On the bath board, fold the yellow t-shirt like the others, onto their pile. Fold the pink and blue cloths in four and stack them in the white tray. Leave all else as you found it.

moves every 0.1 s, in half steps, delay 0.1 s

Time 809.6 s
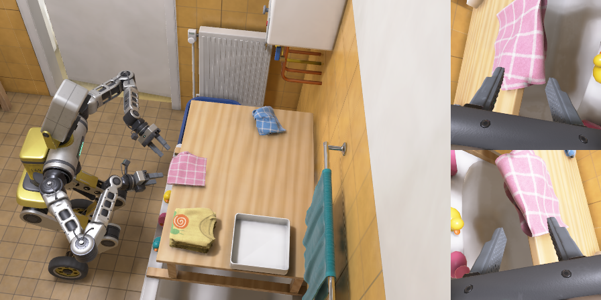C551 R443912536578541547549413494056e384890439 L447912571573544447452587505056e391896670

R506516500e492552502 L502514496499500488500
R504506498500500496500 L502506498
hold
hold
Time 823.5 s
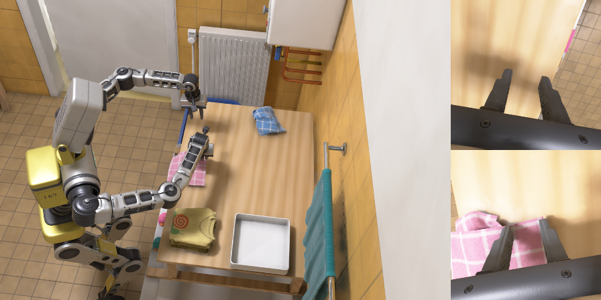C551 R487914567500594534600501497036e459861482 L481891608510599499401510512036e404840616

R500508500
hold
hold
hold
R500502500
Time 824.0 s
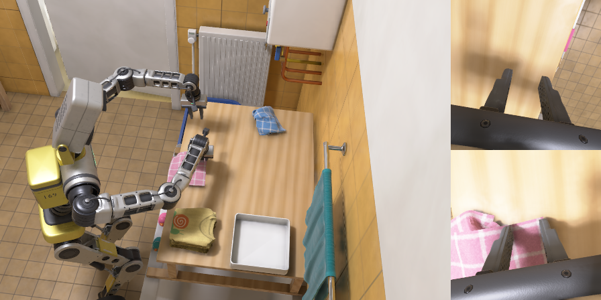C551 R487915567501594534600500497036e459862482 L481891608511599499401511512036e404840616

R500504500
R500506500
R500506500
hold
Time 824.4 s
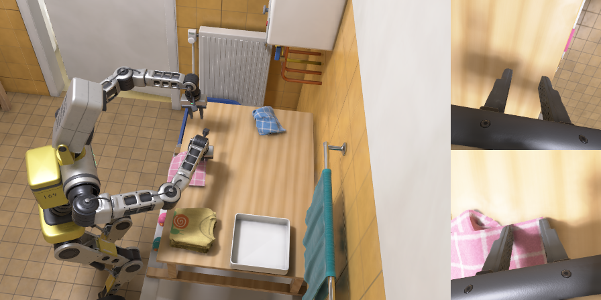C551 R487916567501594535600500497036e459862482 L481891608511599499401511512036e404840616

R500504500
R500506500
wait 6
R500506500498500500492
hold
R502506500500500498492
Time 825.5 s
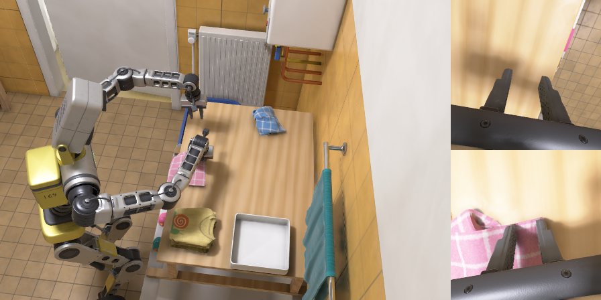C551 R487916567501594534600500497021e459862482 L481891608511599499401511511036e403840616

hold
R502506498500500500492
hold
R500508498498500500494
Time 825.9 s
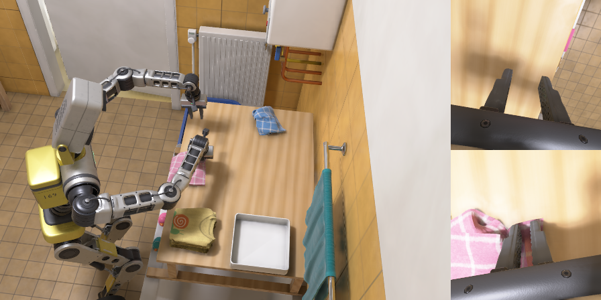C551 R487916567501594535600500498013e459862482 L481891608511599499401511512036e403840616

hold
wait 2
R500506498500500502496
hold
hold
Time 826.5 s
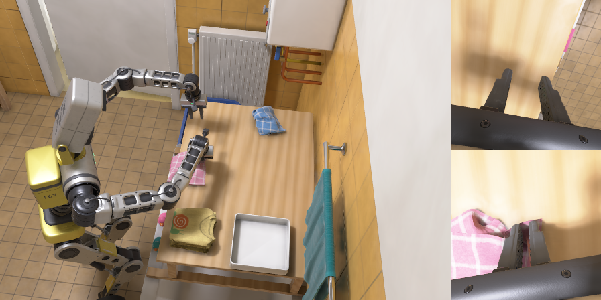C551 R487916567501594535600500498010e459862482 L481891608511599499401511512036e404840616

hold
R500508500
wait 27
R500502500
R500504500
hold
hold
hold
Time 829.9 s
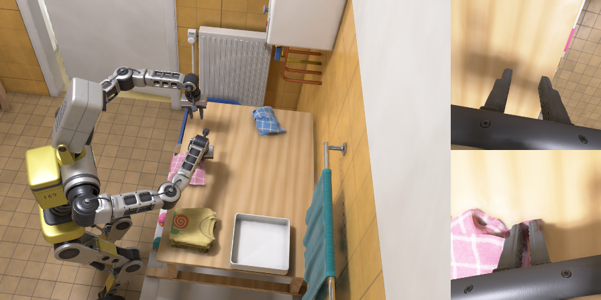C551 R487916567500594535600500497010e459862482 L481891608511599499401511512036e404840616

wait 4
R500498498
R500492498
R500484496
R498476496500500498500
R498474496
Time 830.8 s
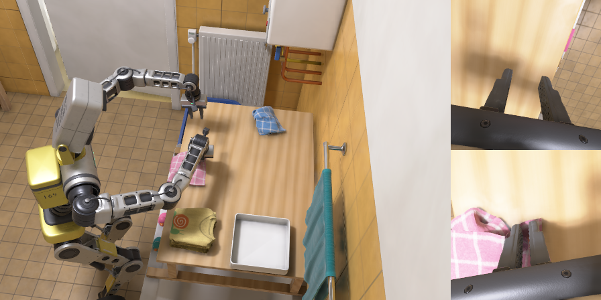C551 R487913567501594534600500497010e459861481 L481891608511599499401511512036e404840616

R500476496498500500500
R500480496
R500484498500500500495
hold
